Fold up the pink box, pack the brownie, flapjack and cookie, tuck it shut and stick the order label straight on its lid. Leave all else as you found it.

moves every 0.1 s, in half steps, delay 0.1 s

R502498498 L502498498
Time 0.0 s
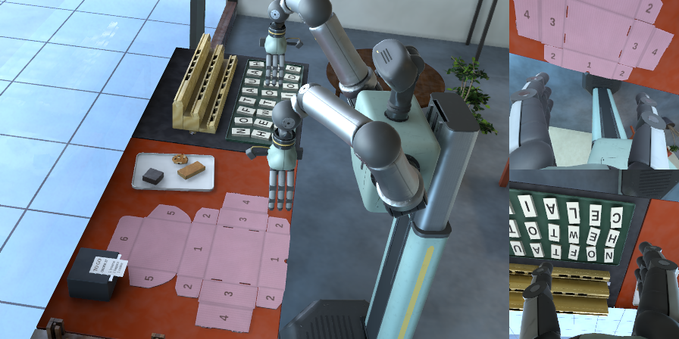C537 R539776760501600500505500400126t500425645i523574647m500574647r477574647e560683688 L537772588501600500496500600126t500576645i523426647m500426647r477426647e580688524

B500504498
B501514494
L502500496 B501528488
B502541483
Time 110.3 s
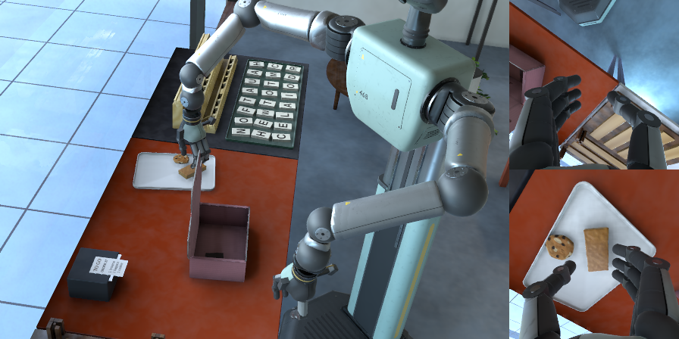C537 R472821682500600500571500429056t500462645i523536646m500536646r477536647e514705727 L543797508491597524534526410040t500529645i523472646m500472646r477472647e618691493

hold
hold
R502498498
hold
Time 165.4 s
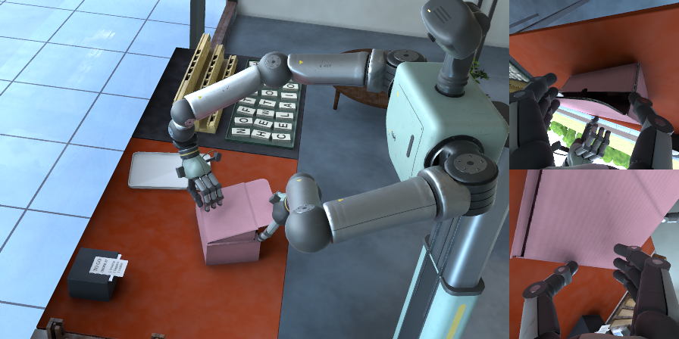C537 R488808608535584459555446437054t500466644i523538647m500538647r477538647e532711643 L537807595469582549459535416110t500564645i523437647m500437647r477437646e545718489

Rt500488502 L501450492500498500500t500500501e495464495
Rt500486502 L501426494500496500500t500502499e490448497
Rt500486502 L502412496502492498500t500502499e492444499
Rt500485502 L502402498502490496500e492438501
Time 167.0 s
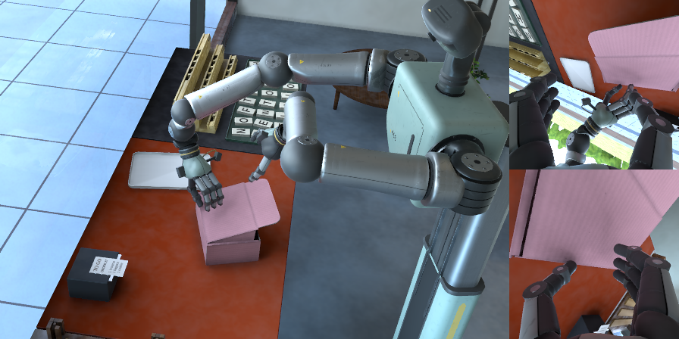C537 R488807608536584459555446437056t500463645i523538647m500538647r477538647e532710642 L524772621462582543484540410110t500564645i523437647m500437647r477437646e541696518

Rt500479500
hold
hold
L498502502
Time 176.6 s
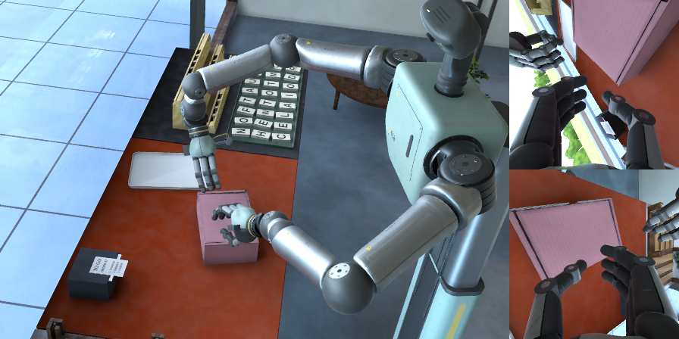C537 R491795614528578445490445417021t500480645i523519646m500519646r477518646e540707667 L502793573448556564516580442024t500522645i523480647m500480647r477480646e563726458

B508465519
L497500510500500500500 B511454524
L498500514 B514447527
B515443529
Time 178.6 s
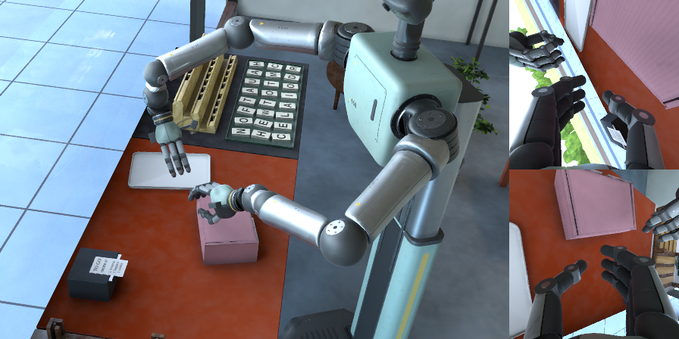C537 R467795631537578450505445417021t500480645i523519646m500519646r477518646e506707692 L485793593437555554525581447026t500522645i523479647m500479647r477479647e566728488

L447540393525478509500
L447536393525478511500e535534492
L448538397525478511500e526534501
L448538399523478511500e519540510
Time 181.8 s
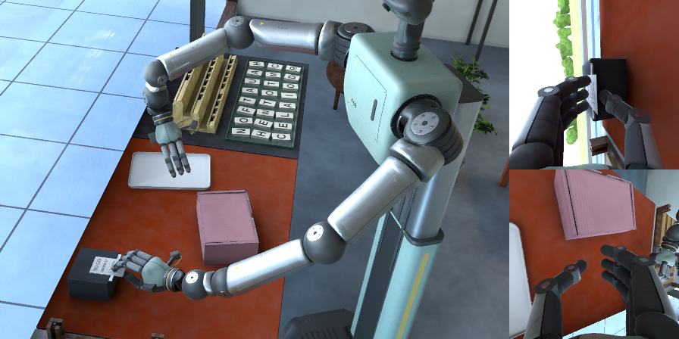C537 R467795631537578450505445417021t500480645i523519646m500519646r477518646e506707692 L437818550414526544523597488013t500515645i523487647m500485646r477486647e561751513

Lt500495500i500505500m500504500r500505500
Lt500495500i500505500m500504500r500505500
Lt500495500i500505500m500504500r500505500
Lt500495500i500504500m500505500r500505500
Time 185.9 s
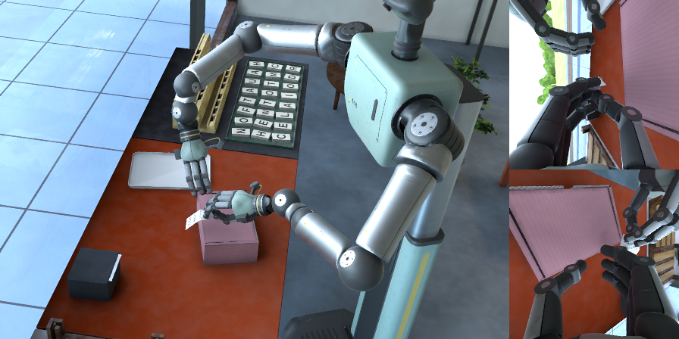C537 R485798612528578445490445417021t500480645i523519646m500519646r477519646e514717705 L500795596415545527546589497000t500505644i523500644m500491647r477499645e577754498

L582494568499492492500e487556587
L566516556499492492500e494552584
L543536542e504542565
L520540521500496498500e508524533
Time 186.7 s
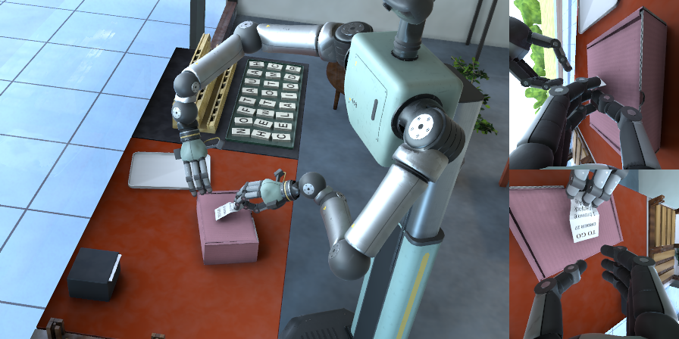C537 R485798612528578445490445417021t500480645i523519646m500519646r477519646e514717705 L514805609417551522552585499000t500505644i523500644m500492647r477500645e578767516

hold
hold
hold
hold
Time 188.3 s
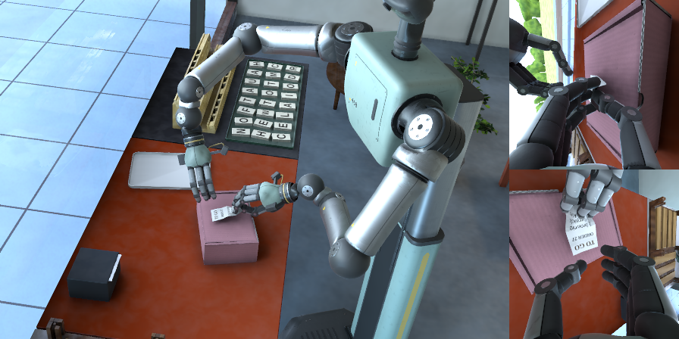C537 R489800607528578445490445417021t500480645i523519646m500519646r477519646e514719703 L513807608416551518552585501000t500506645i523499644m500490647r477499645e578768519

R523510475 L498496498t500506500i500494500m500495500r500494500
R521514476 L500496498t500511500i500489501m500492500r500488501
R519518478 Lt500516500i500486502m500489500r500485502
R516518482 L502498498t500519499i500485502m500489500r500485501
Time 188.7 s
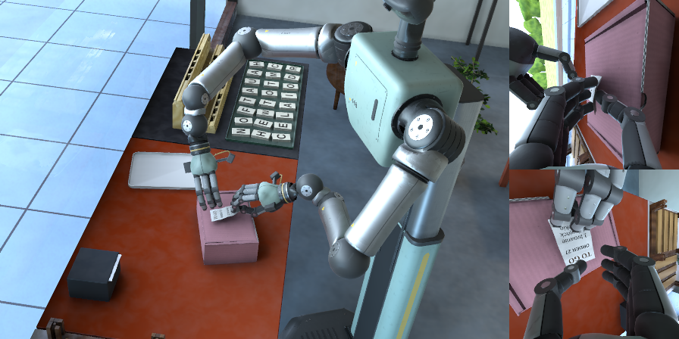C537 R494804602528578445490445417021t500480645i523519646m500519646r477519646e513722701 L512806608416551518552585501011t500513645i523492645m500485646r477491645e578768519

R511510489 Lt500517499i500488501m500491500r500489501
R507502495 Lt500513499m500496500r500493500
Lm500499500
Lm500501500
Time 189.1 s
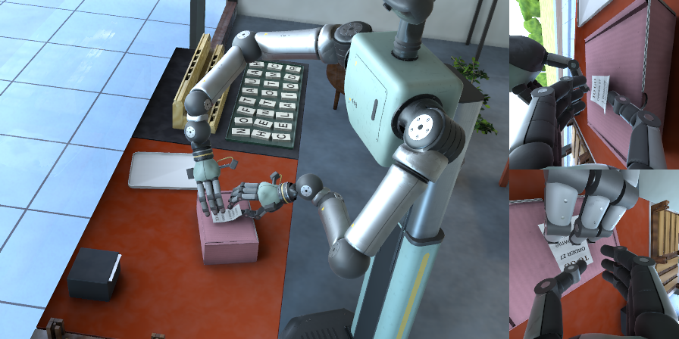C537 R496806600528578445490445417021t500480645i523519646m500519646r477519646e513723700 L512806608416551518552585501038t500531644i523478646m500475647r477478646e578768519

Lt500500501m500502500
Lt500497500
Lt500495501m500501500
Lt500495500
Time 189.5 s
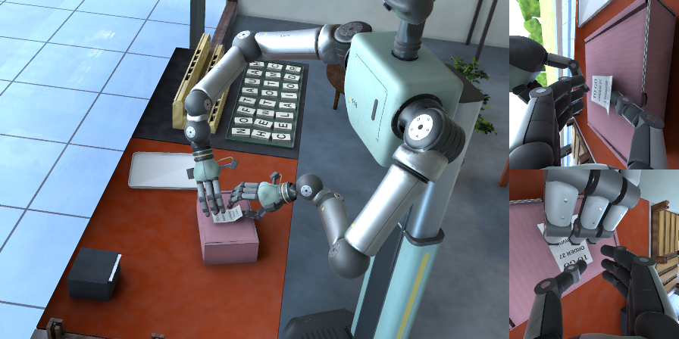C537 R496806600528578445490445417021t500480645i523519646m500519646r477519646e513723700 L512806608416551518552585501037t500532644i523477646m500477647r477477646e578768519

Lt500495500
Lt500495500
Lt500495500
Lt500496501
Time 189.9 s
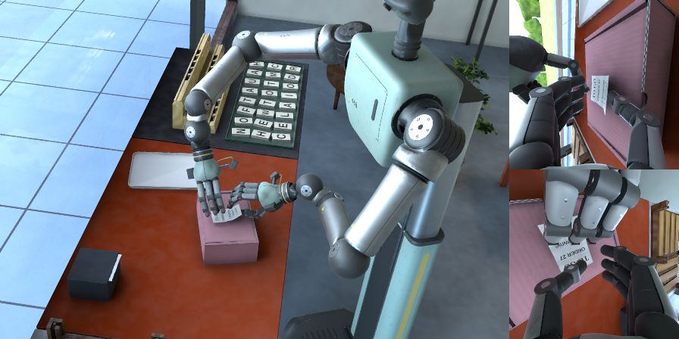C537 R495806600528578445490445417021t500480645i523519646m500519646r477519646e513723700 L512806608416551518552585501032t500526644i523477646m500477647r477477646e578768519

Lt500497501
hold
R504506498
R510516501
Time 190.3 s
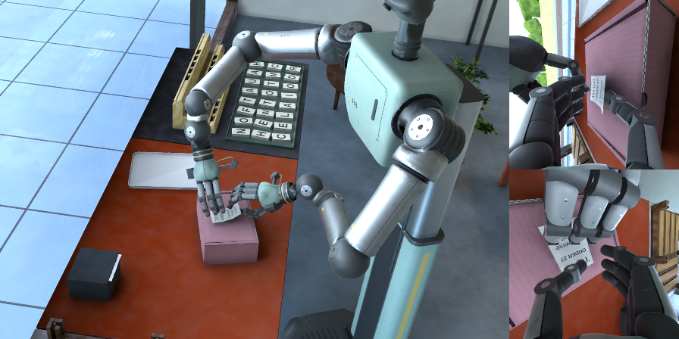C537 R495806600528578445490445417021t500480645i523519646m500519646r477519646e513723700 L512806608416551518552585501029t500523645i523477646m500477647r477477646e578768519

R512520501
R508516501 Lt500501500
R506514499
R504514498
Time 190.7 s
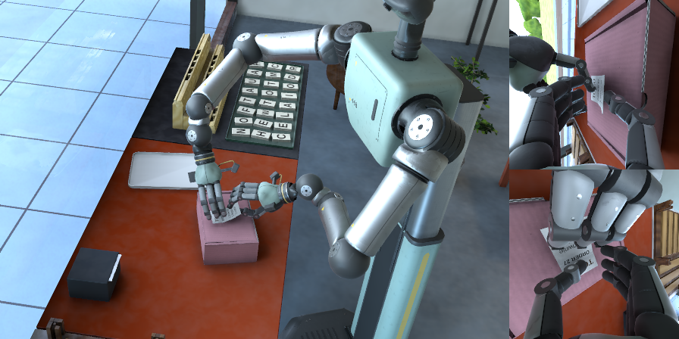C537 R497810601528578444490445417020t500480645i523519646m500519646r477519646e514725700 L512806608416551518552585501029t500523645i523477646m500477647r477477646e578768519

R504512498
Lt500501499
Rt500494502
Rt500493503
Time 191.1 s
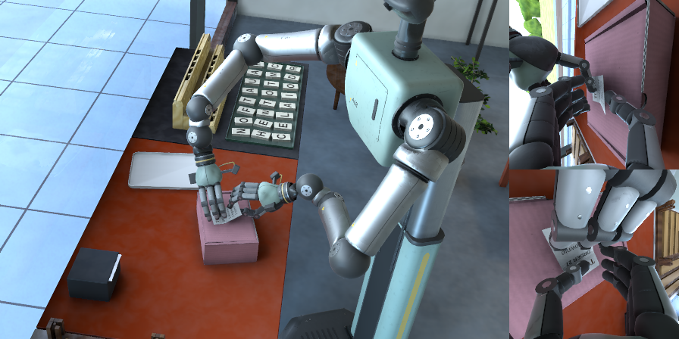C537 R497811601528578445490445417016t500484643i523519646m500519646r477519646e514725700 L512806608416551518552585501030t500525645i523477646m500477647r477477646e578768519

Rt500491503
hold
Rt500490504
Rt500489504
Rt500488504 L504498498
Rt500488504 L506498499
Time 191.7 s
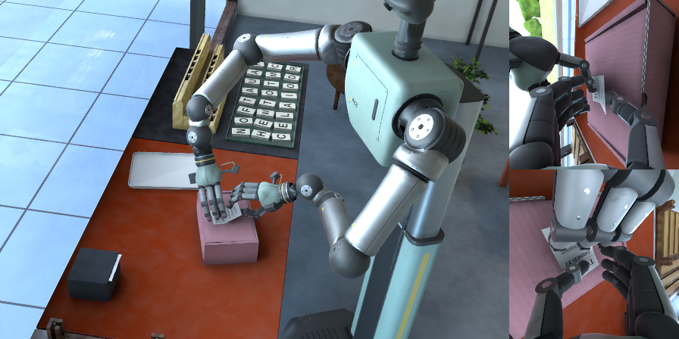C537 R497810601528578445490445417018t500483644i523519646m500519646r477519646e514725700 L512806608416551518552585501031t500525645i523477646m500477647r477477646e578768519

Rt500487504 L508498499t500499500
Rt500486504
L508498499
R504510498t500485504 L510496501
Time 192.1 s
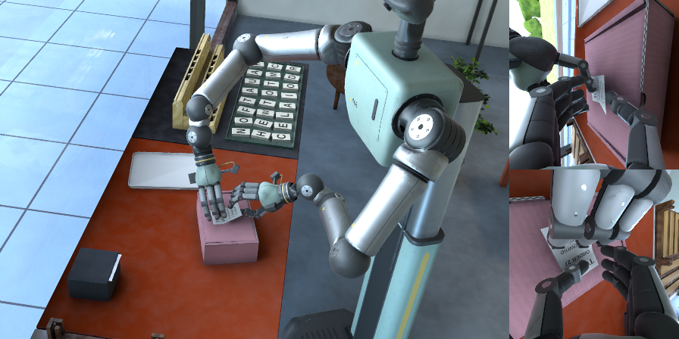C537 R497810600528578444490445417019t500482644i523519646m500519646r477519646e514725700 L512806608416551518552585501031t500526645i523477646m500477647r477477646e578768519

hold
Rt500485504
Rt500484504 L508498501
hold
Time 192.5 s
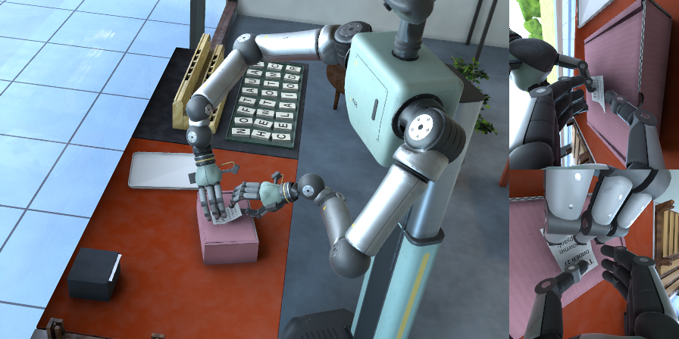C537 R497810600528578444490445417019t500482644i523519646m500519646r477519646e514725700 L513806608416551518552585501030t500525645i523477646m500477647r477477646e578769519

Rt500484504
Rt500483504 L500498498
hold
hold
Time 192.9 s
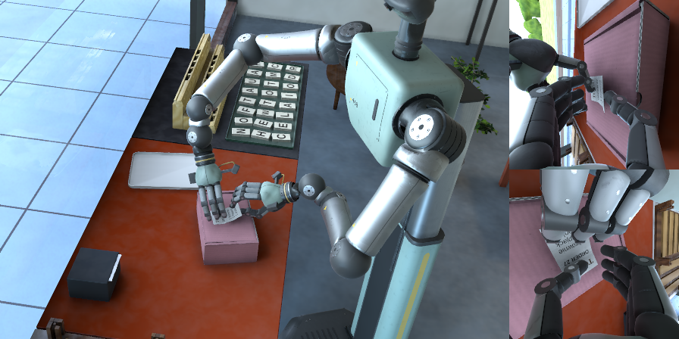C537 R497810600528578444490445417020t500481644i523519646m500519646r477519646e514725700 L513806608416551518552585501030t500525645i523477646m500477647r477477646e578769519

Rt500483504 L504498498
L508498499
L512500501
L516498502e516512504
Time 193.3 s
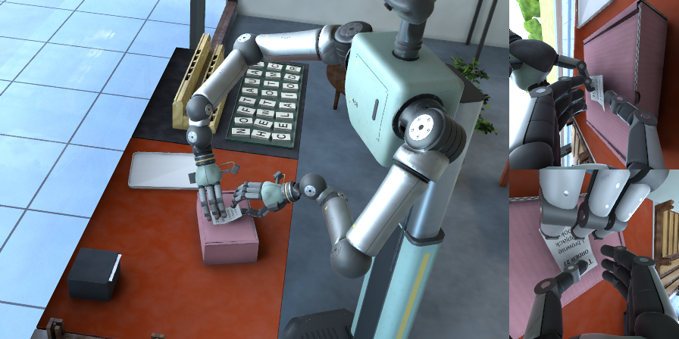C537 R497810600528578444490445417020t500481644i523519646m500519646r477519646e514725700 L515806609416551518552585501030t500525645i523477646m500477647r477477646e579769520

Rt500483504 L522498503e531522508
L530498504e543526511
L540494505e553530514
L544494505e552528516
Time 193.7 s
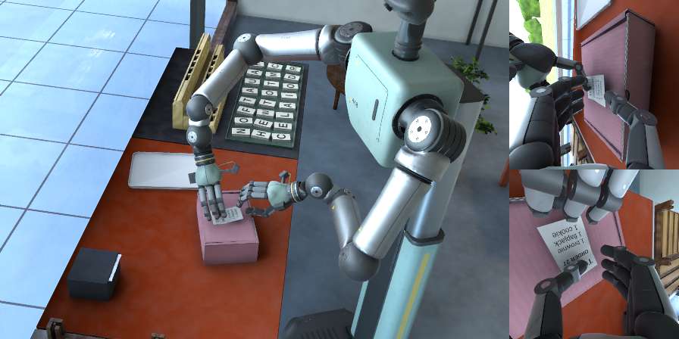C537 R497810600528578444490445417020t500480644i523519646m500519646r477519646e514725700 L521806610416551518552585501030t500525645i523477646m500477647r477477646e588774522

L528496503e531516510
Le510504503
hold
hold
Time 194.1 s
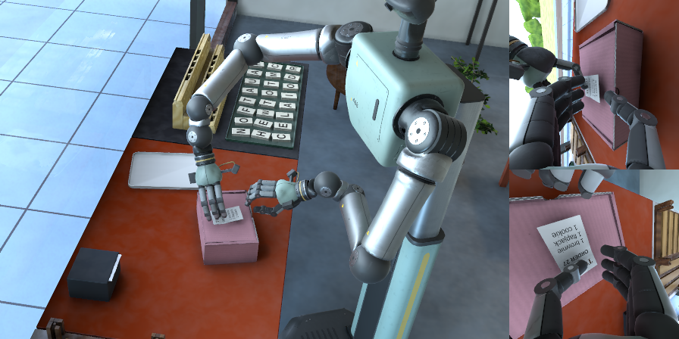C537 R497810600528578444490445417020t500480644i523519646m500519646r477519646e514725700 L524805610416551518552585501030t500525645i523477646m500477647r477477646e592777524

hold
hold
L500500500
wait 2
R506510501t500484503 L503496492t500501500i500499500m500499500r500499500
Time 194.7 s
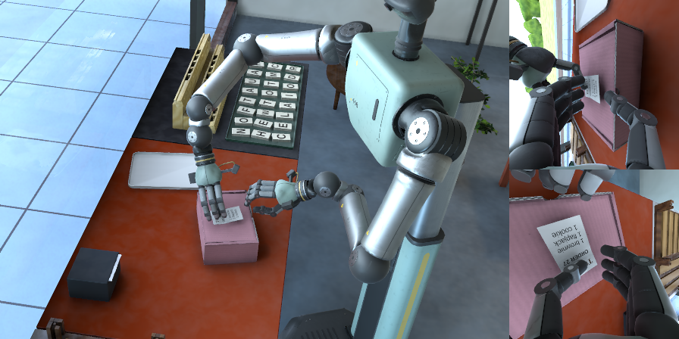C537 R497810600528578444490445417020t500480644i523519646m500519646r477519646e514725700 L524805610416551518552585501030t500525645i523477646m500477647r477477646e592777524

R506500501 L513486459t500504500i500495500m500496500r500496500e539500460
R512488501 L522476422t500508500i500492500m500492500r500492500e579496427
R530486506t500486503 L528470405t500510500i500490500m500490500r500490500e591484412
R544492505t500491502 L530466401t500511500i500489500m500489500r500489500e568464404
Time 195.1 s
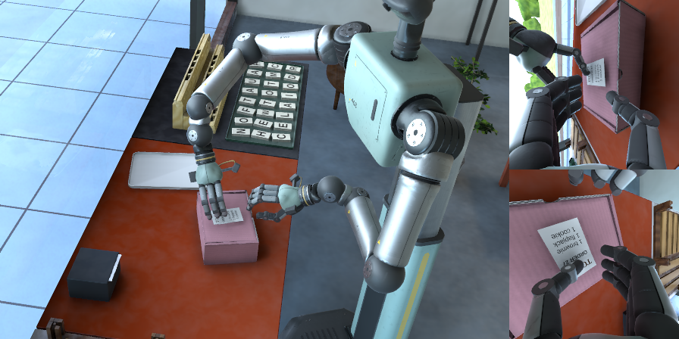C537 R499808601528578445490445417030t500470647i523519646m500519646r477519646e515725702 L527801596416552518552585501043t500531645i523470647m500470647r477470647e606775512

R538506505t500497501 L528466405t500512500i500489500m500489500r500489500
R524520505t500500501 L523470410t500512500i500488500m500488500r500488500
R512526503t500502500 L513482443500500500500t500513500i500488500m500488500r500488500
R508526501t500501500 L504494480t500513500i500488500m500488500r500488500
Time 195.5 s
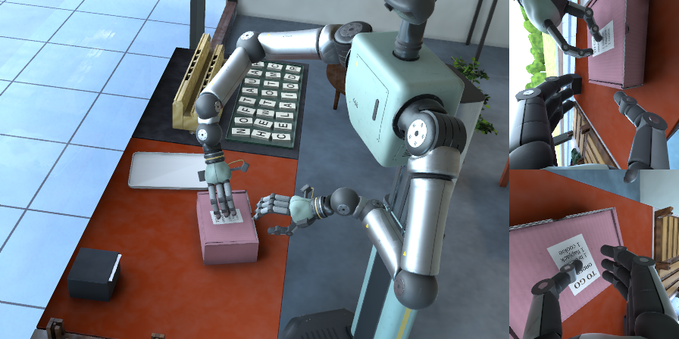C537 R504809602528579445490445417025t500476646i523519646m500519646r477519646e516725704 L532795579416551518552585501070t500544645i523456647m500456647r477457647e613764494

R506522497t500498501 L500500498t500513500i500489500m500489500r500488500
Rt500496502 Lt500512500i500489500m500489500r500488500
R507500495 Lt500513500i500489500m500489500r500489500
R511486495t500492503 Lt500512500i500488500m500488500r500489500
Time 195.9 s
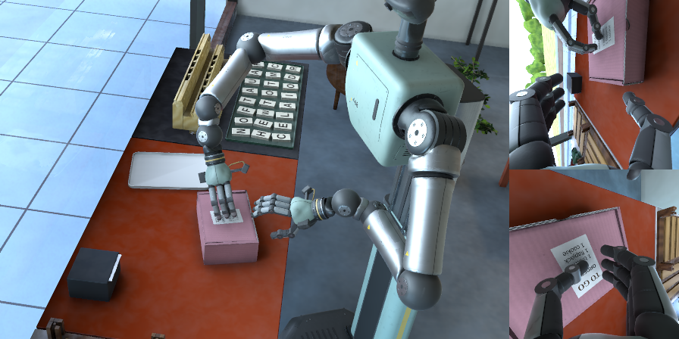C537 R504810602528579445490445417019t500481644i523519646m500519646r477519646e516726704 L532795579416551518552585501098t500558645i523443647m500443647r477442647e613764493

R528482499 Lt500513500i500488500m500488500r500489500
R540486505t500497501 Lt500512500i500489500m500490500r500491500
R537502507t500502499 Lt500507501i500492500m500492500r500492500
R524518505t500503498e502504500 Lt500505500r500495500
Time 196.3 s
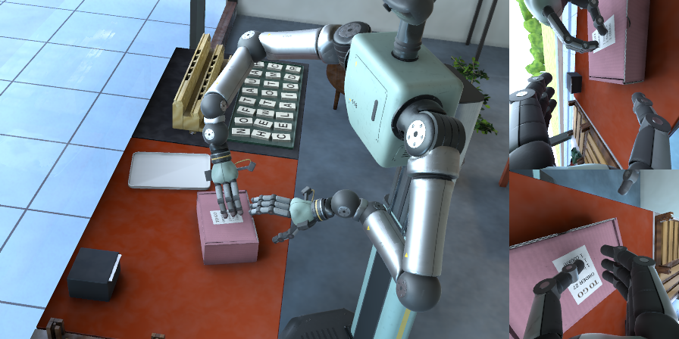C537 R510808602528578445490445417025t500476646i523519646m500519646r477519646e518726707 L532795578416551518552585501126t500572646i523428647m500428647r477429647e614764493

R510522501 Lt500503500m500498500r500497500
R502518498t500501500 Lt500502499
hold
hold
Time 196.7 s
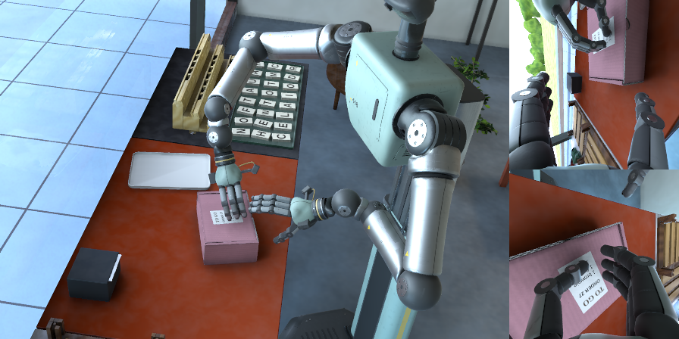C537 R512811603528578445490445417017t500484643i523519646m500519646r477519646e519726707 L532795579416551518552585501126t500575645i523426647m500426647r477426647e613764493

Rt500494503
Rt500492503 Lt500501500
Rt500489504i500502500m500502500r500502500
R504496498t500484504i500506500m500506500r500505500
R506486499t500478503i500509500m500509500r500508500
R508480501t500474502i500511500m500511500r500510500
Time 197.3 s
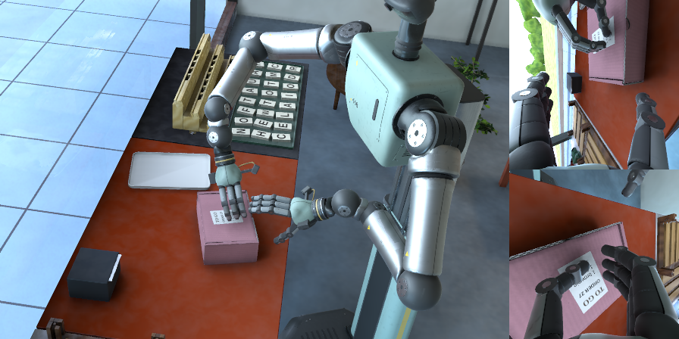C537 R512810603528578444490445417024t500480644i523522646m500522646r477522646e519726708 L532796578416551518552585501126t500576645i523426647m500426647r477426647e613764493

R507474509t500472500i500511500m500511500r500511500
R501462538t500473498i500511500m500511500r500512500
R498448568t500482498i500511500m500511500r500512500
R498442586t500496499i500512500m500512500r500512500
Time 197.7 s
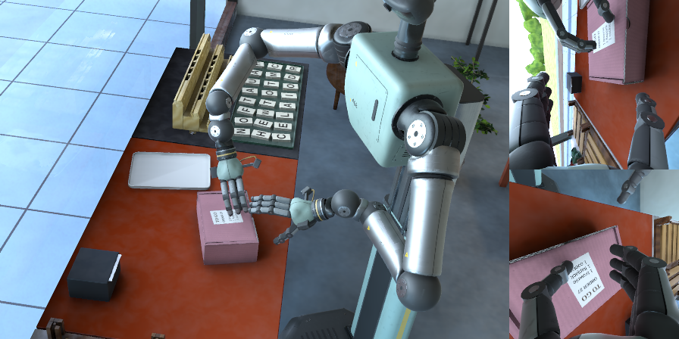C537 R512803608528578445490445417066t500451645i523535647m500535646r477535647e522721715 L532796578416551518552585501126t500576645i523426647m500426647r477426647e614764493

R497444588t500500501i500512500m500512500r500512500
R496442586t500499501i500512500m500512500r500512500
R498444584t500494501i500512500m500512500r500512500
R498444584t500491500i500512500m500512500r500511500
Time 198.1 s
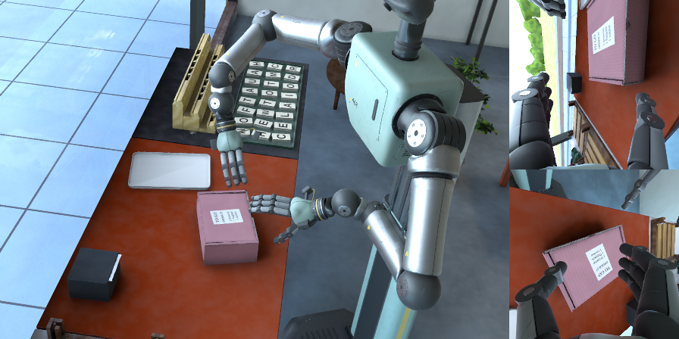C537 R510790630528578445490445417087t500446645i523551647m500551647r477552647e532712729 L532795579416551518552585501126t500576645i523426647m500426647r477426647e614764493

R497448578t500489500i500511500m500511500r500511500
R498466546t500488500i500511500m500511500r500511500
R502488514t500489500i500511500m500511500r500511500
Rt500489500i500509500r500509500
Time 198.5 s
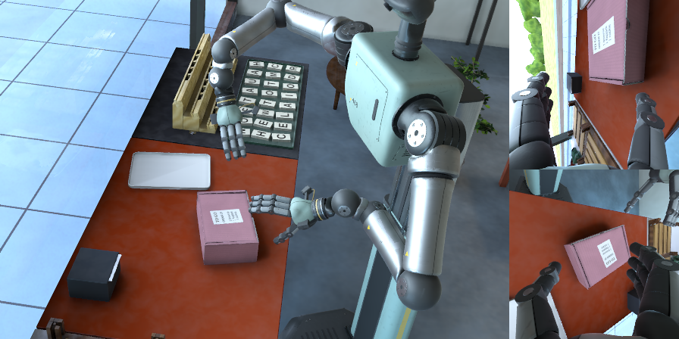C537 R510782641528578444490445417111t500435645i523564647m500564647r477564647e539707735 L532795579416551518552585501126t500576645i523426647m500426647r477426647e613764493

Rt500495501i500508500m500507500r500508500
Rt500495500m500505500
hold
Rt500497499
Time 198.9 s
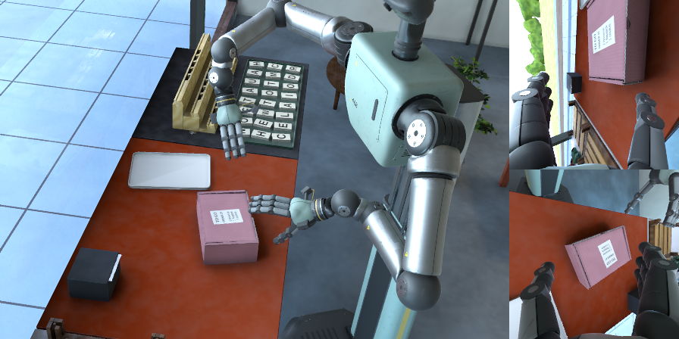C537 R509783640528578445490445417126t500427646i523574647m500574647r477574647e539707734 L532795578416551518552585501126t500576645i523426647m500426647r477426647e613764493

hold
hold
hold
hold
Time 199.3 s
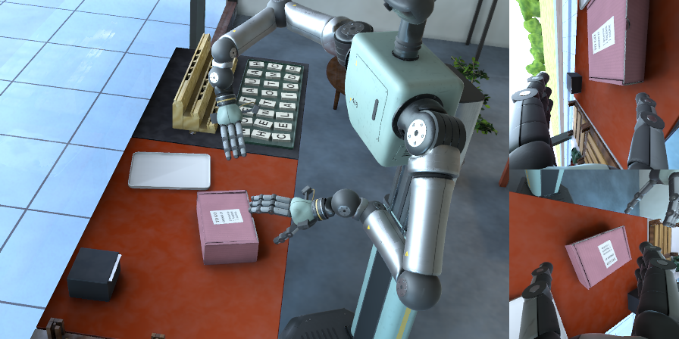C537 R510783641528578445490445417126t500425645i523574647m500574647r477574647e539707734 L532795579416551518552585501126t500576645i523426647m500426647r477426647e613764493

hold
hold
hold
hold
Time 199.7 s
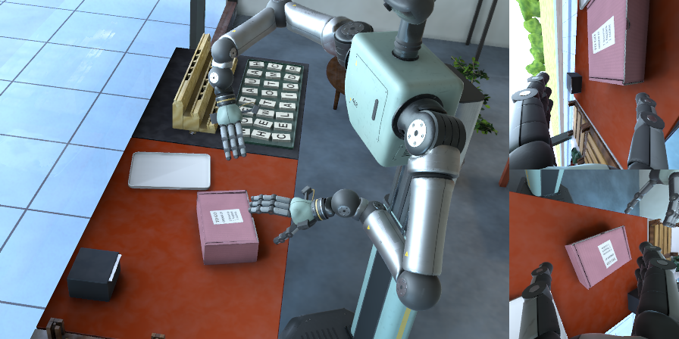C537 R510783641528578445490445417126t500425645i523574647m500574647r477574647e539707734 L532795579416551518552585501126t500576645i523426647m500426647r477426647e613764493

hold
hold
hold
hold
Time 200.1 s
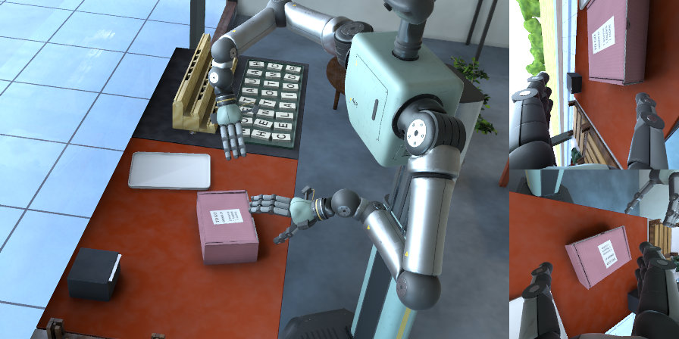C537 R510783641528578445490445417126t500425645i523574647m500574647r477574647e539707734 L532795579416551518552585501126t500576645i523426647m500426647r477426647e613764493

done
